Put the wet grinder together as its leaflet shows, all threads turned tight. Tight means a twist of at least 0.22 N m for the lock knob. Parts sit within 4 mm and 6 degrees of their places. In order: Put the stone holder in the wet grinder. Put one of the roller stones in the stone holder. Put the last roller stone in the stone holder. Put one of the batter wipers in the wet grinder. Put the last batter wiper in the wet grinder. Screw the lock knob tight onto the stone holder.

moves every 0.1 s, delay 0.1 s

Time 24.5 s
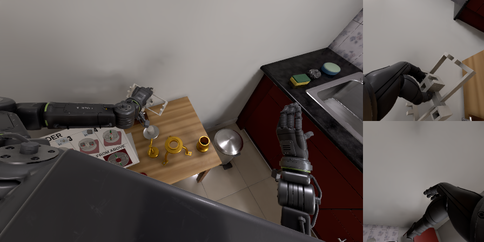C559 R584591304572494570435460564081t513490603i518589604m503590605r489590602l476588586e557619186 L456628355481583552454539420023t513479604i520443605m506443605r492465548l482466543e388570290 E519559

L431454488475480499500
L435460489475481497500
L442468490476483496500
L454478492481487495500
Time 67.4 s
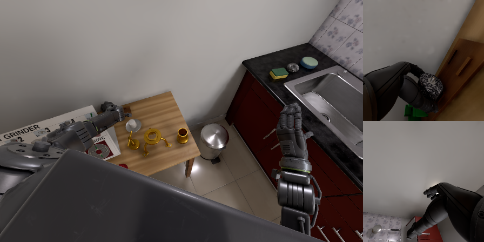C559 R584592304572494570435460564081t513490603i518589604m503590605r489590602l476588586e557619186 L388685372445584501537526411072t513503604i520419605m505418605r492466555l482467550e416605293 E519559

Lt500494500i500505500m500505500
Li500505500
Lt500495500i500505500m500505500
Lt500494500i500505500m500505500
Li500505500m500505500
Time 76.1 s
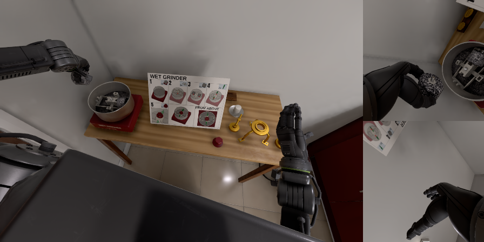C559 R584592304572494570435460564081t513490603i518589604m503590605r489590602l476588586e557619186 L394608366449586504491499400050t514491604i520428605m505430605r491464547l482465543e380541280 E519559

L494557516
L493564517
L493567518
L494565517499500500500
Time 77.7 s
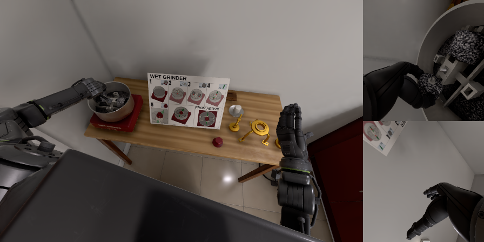C559 R584592303572494570435460564081t513490603i518589604m503590605r489590602l476588586e557619186 L390651377449586504490499401050t513491604i520428605m505430605r491464547l482465543e390580287 E519559

L501515499501500503500
L501513499
L501511499
L501509498500499500500
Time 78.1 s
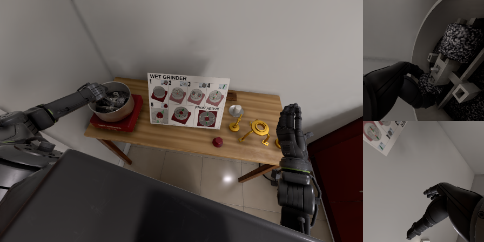C559 R584592303572494570435460564081t513490603i518589604m503590605r489590602l476588586e557619186 L389657377447584505490500401050t513491604i520428605m505430605r491464547l482465543e392584287 E519559

L501505498500498500500
L501503498500497500500
L501503498
Lt503469493
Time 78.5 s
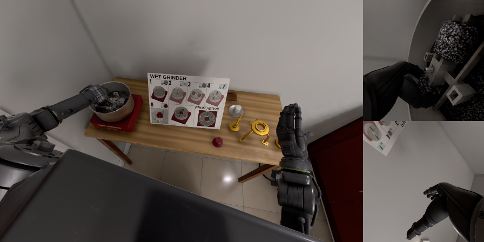C559 R584592303572494570435460564081t513490603i518589604m503590605r489590602l476588586e557619186 L390659377447585504492499400050t513491604i520428605m505430605r491464547l482465543e394586288 E519559

hold
hold
R504505494499500502500 L500499498t502476496i499513499m499511498
R507512490498500505500 L501498499t500492500i500504500m500504500
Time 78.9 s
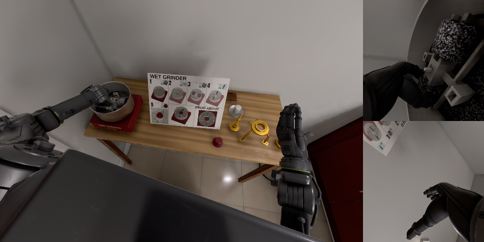C559 R584592303572494570435460564081t513490603i518589604m503590605r489590602l476588586e557619186 L389660377447584503493499400050t513491604i520428605m505430605r491464547l482465543e394587288 E519559

R512522482496500509500 L501492498t500501500i500499500m500499500
R516531474494501513500 L502484498t500501500
R521539463492502517500 L505473497500503499500t500501500i500498500m500498500
R525544454491503521500 L511464495499506498500t500502500i500497500m500497500
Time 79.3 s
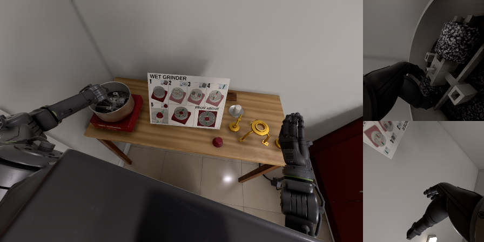C559 R587599298572505570439456566081t513490603i518589604m503590605r489590602l476588586e556617181 L389657377446584503493499400053t513493604i521427605m505429605r491464547l482465543e394586288 E519559

R526544448491503522500 L520453493497512496500t500508500i500492500m500492500r500500501l501502502
R525540446492504521500 L530445490496517494500t500509500i499492500m500491500r500502505l500502504
R522533451493504518500 L538437488495521493500t500506500i499495500m500495500r500501504l500501503
R518525458494504515500 L543433487494523492500i499500500r500501505l500500505
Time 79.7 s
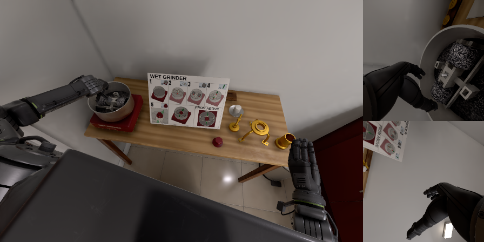C559 R595614283570528566452451572081t513490603i518589604m503590605r489590602l476588586e555607168 L396643376451587508480498402069t513501605i520419605m505420606r491465550l482467545e388576286 E519559

R513517468496503511500 L546431486493524492500i500502500r500501504
R509511478497503508500 L547430486492524492500r500501504
R506506487 L548430487492524493500r500500502
L548430487492525494500r500500501l500500501
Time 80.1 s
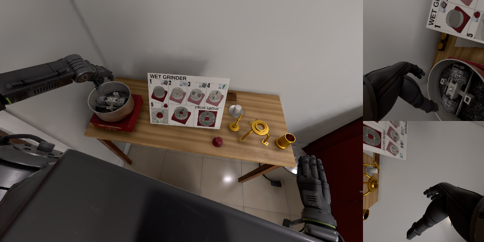C559 R599620273568539562460449576081t513490603i518589604m503590605r489590602l476588586e554599161 L410622372461591513455494411069t513502605i520420605m505420606r492466555l482467549e382559284 E519559

L549431487491525494500t500499500
L549430487491525494500
L549430488491525495500
L548432488491525496500e515522525
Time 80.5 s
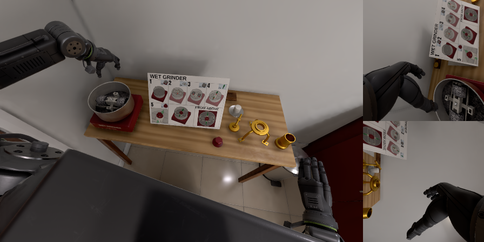C559 R600620272568540561461449577081t513490603i518589604m503590605r489590602l476588586e553598160 L426600369470594514433489426068t513501605i520420605m505420606r492466555l482467550e382554284 E519559

L544439489491523497500e519517531
L539447490492520498500e520505532
L535453491493517498500e517487529
L533457492494516499500e513473524
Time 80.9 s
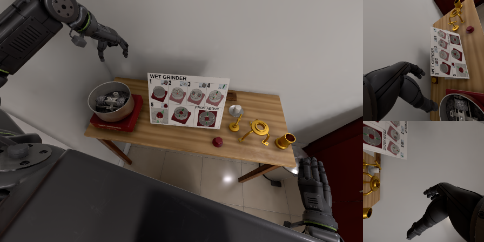C559 R600620272568540561461449577081t513490603i518589604m503590605r489590602l476588586e553598160 L439582366476596511417486446068t513501605i520420605m505420606r492466555l482467550e386559292 E519559

Re500500500 L532459492494515499500e512460519
Re501500500 L530460492494514499500e512454516
L526473492495512499500e510458510
L518507494497508500500e503478502
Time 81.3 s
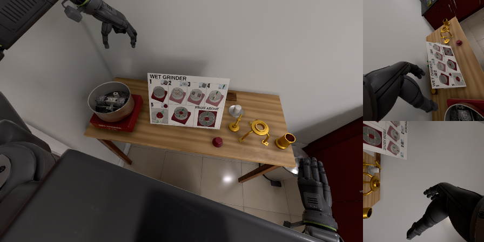C559 R600620272568540561461449577081t513490603i518589604m503590605r489590602l476588586e553598160 L450570363479597509409484462068t513501605i520420605m505420606r492466555l482467550e391549300 E519559

L509543496e497497496
L504569498499502500500
L500578498
L499578498
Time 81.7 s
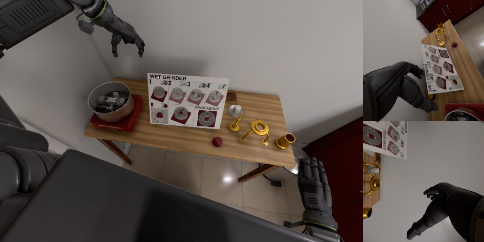C559 R600620272568540561461449577081t513490603i518589604m503590605r489590602l476588586e553598160 L453582363479597507407482467068t513501605i520420605m505420606r492466555l482467550e391545300 E519559

L500572498
L501561498
L501547498
L501531498
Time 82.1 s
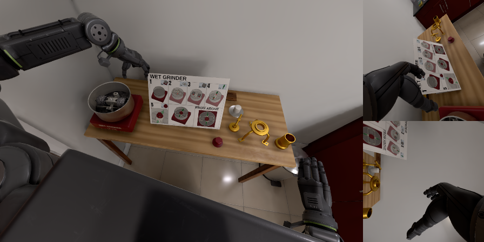C559 R600620272568540561461449577081t513490603i518589604m503590605r489590602l476588586e553598160 L453605362479598507407483467068t513501605i520420605m505420606r492466555l482467550e390550299 E519559

L500519498
L500512499
L500508499
hold
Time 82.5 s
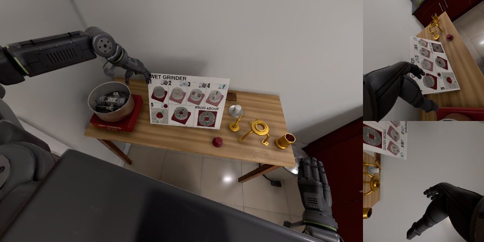C559 R600620272568540561461449577081t513490603i518589604m503590605r489590602l476588586e553598160 L453612362479598507407483467068t513501605i520420605m505420606r492466555l482467550e391552300 E519559

hold
hold
hold
B502500498
B508501489
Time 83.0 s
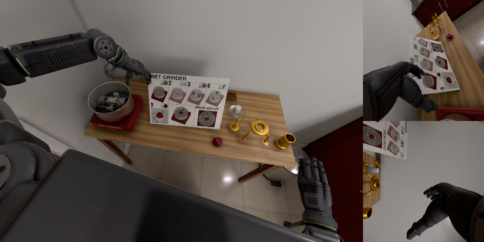C559 R600620272568540561461449577081t513490603i518589604m503590605r489590602l476588586e553598160 L453613362479598507407483467068t513501605i520420605m505420606r492466555l482467550e391553300 E519559

B517503475
L502501502 B528505460
B537506447
B545506436
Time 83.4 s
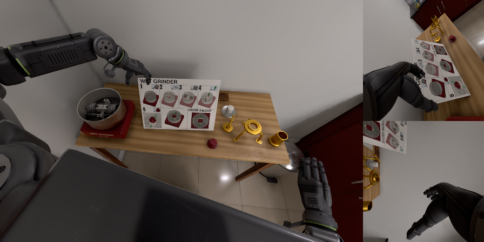C559 R600620273568540561461448576081t513490603i518589604m503590605r489590602l476588586e555598161 L453612363480598508407483467068t513501605i520420605m505420606r492466555l482467550e389553298 E519559

B550506429
B553506425
B553506424
B551506427
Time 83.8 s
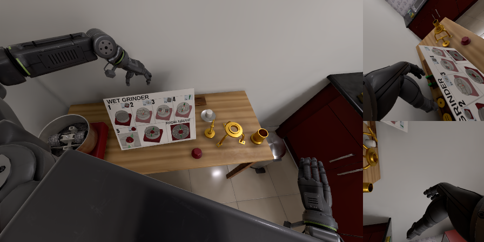C559 R600620272568540561461449577081t513490603i518589604m503590605r489590602l476588586e555598158 L453613362479598507407483467068t513501605i520420605m505420606r492466555l482467550e389553294 E519559

B546506433
B540505442
B532505454
B522504468
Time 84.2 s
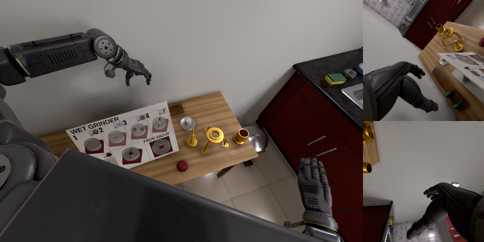C560 R600620271568540561461449577081t513490603i518589604m503590605r489590602l476588586e554598157 L453613362479598507407483467068t513501605i520420605m505420606r492466555l482467550e389553295 E519559

B511502483
hold
hold
hold
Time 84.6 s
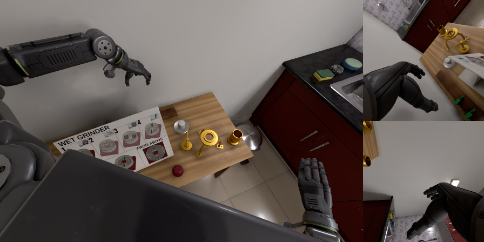C560 R599620271568540561461449577081t513490603i518589604m503590605r489590602l476588586e553598159 L453612362479598507407483467068t513501605i520420605m505420606r492466555l482467550e390553299 E519559

hold
hold
hold
hold
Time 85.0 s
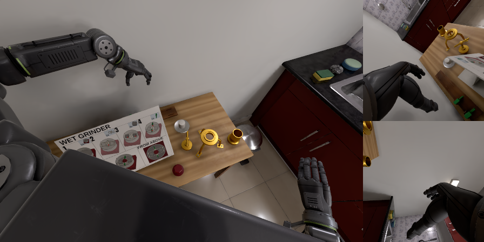C559 R600620272568540561461449577081t513490603i518589604m503590605r489590602l476588586e553598160 L453613362479598507407483467068t513501605i520420605m505420606r492466555l482467550e391553300 E519559

hold
L500498498
L500493498501500500500t499494500i500506500m500506500
L500486499502500500500t499489500i500512500m500511500
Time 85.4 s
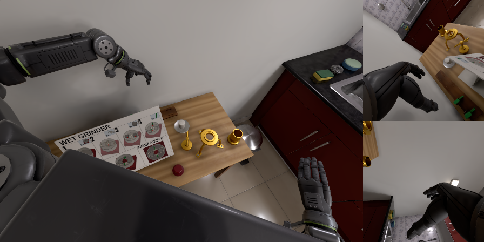C559 R600620272568540561461449577081t513490603i518589604m503590605r489590602l476588586e553598160 L453612362479598507407483467068t513501605i520420605m505420606r492466555l482467550e391553300 E519559

L498478501503500500500t500489500i500512500m500512500
L494477502504499500500t500489500i500512500m500512500
L489499504505499500500t500490500i500507500m500511500
L486529506506499500500t500492500i500505500m500506500
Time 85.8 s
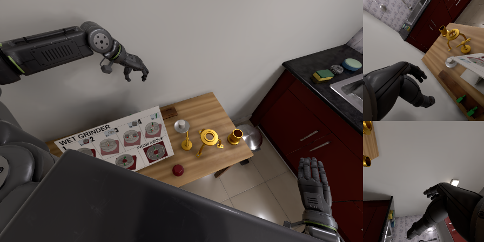C559 R600620272568540561461449577081t513490603i518589604m503590605r489590602l476588586e553598160 L452607363479597511407484466041t513488605i520435605m505435606r492466555l482467550e390552298 E519559

L485556507505499501500t500497500i500504500m500504500
L485569507505499501500t500501500i500501500
L487574506t501492498i500505499m500505498r500500499l501500499
L487576505502499500500t500498500i500501500m500500499r500500501l501500500
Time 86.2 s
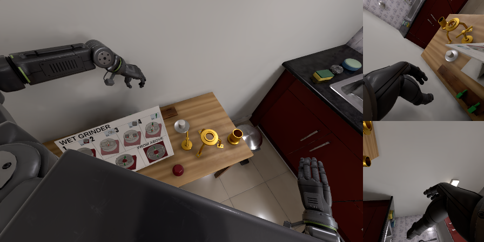C559 R600620272568540561461449577081t513490603i518589604m503590605r489590602l476588586e553598160 L447623366479596515408485464031t513483605i520439605m505440606r492466555l482467550e389555298 E519559

L488576505499499500500m500499500e517521517
L489576505498498500500r500500501
L490574505496498500500
L490572505495499500500
